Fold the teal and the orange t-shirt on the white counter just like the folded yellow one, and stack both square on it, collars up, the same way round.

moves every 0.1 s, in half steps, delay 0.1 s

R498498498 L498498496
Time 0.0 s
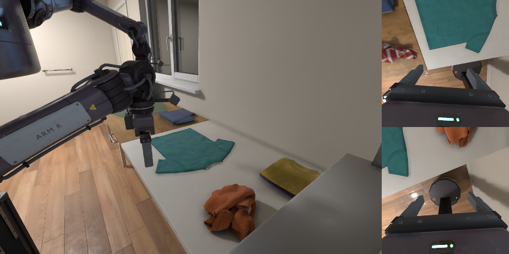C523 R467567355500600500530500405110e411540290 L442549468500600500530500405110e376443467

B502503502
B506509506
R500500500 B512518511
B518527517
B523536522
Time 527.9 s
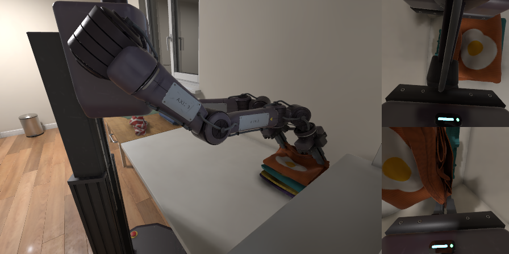C523 R623596385555582486575458550006e511546359 L603596415556582486425543450008e486557447

R483478489505500493500 L483478489505500493500
R485476487503500494500 L483476489505500491500
R485478489503500494500 L485478489503500494500
R485480489505500493500 L485480491503500494500
R485480489505500493500 L485480489503500494500
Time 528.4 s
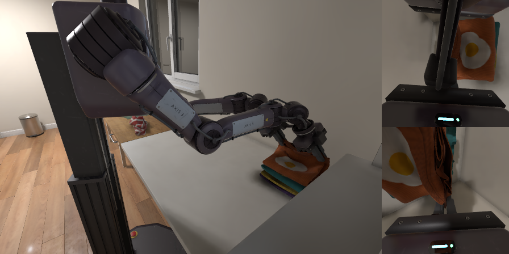C523 R620590382560579489573451548006e505552357 L600590413560579489427549452008e482559449

R483478489503500494500 L483480489503500494500
R483478489503500494500 L483478491503500494500
R483480489503500494500 L483480491503500494500
R483480489503500494500 L483480489506500495500
R483480489503500494500 L483482489506500495500
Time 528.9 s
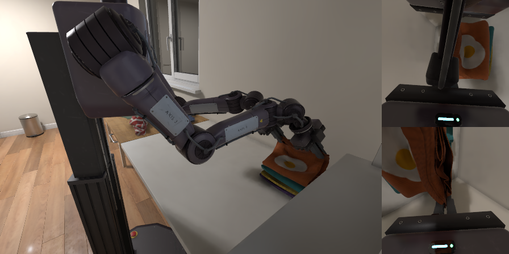C523 R616585379565576493570445546006e500557353 L596585410565576492430555454008e480561453

R481482488504500496500 L483482487503500494500
R481484488504500496500 L481484490501500494500
R481484488503500494500 L481484488504500496500
R481484488503500494500 L481484488504500496500
R481484488504500496500e482510500 L481484488504500496500
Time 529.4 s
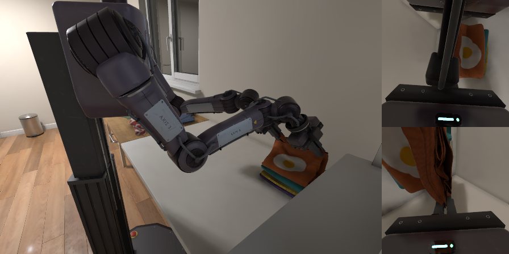C523 R611581376569573495566440544006e494561350 L591581407568573495433560456008e479561457

R479486488502500496500 L479484488504500496500
R479486488502502496500 L479484488503500494500
R481484486504502496500 L481486488
R481484488504500496500 L481486488502500496500
R481486488502500496500 L479486488504500496500
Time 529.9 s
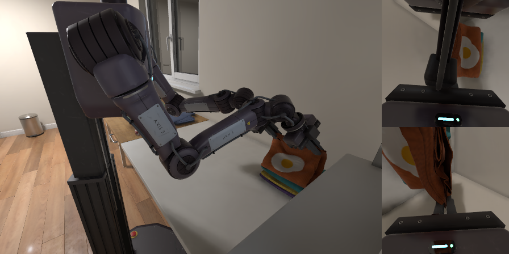C523 R606577373572570497564436542006e489565347 L586577404572570497436564457008e479560461

R479486488502500496500 L479484488504500496500
R479486488504500496500 L481484488502500496500
R479486488504500496500 L481486488502500496500
R481484488502500496500 L479486488504500496500
R481486488502500496500 L479484488
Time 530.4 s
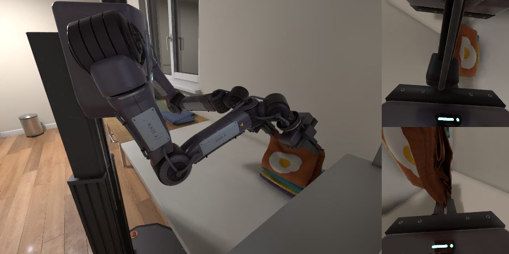C523 R601573370574567499561432541006e484567344 L581573400574567498439567459008e481558466

R481486488504500496500 L479486486502500498500
R479484486504500496500e480504504 L481484488504500496500
R479482488502500496500 L481484488503500494500
R479486488502500496500 L479484488504500496500
R481486488504500496500 L479488488502500496500
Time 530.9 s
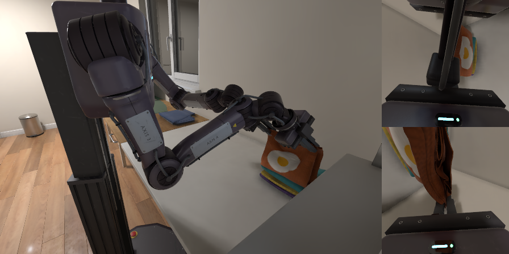C523 R596569366577564500559429539006e478569343 L576570397577564500441571461008e484554469

R479488488504500496500 L479490488502500496500
R479492486 L479492488502500498500
R477494486 L477494486
R479496488 L477496486
R485496493 L485496491
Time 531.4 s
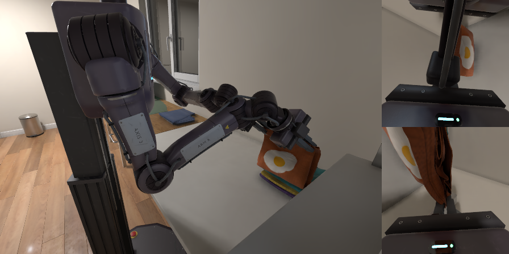C523 R591567362578562502557427538006e472570341 L571567393578562501443573462008e488550471

hold
hold
hold
R498498500
hold
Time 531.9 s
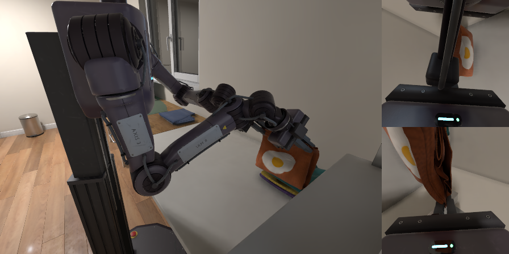C523 R589567361578562502557427538006e471570340 L569567392578562501443573462008e489549471

hold
hold
hold
hold
hold
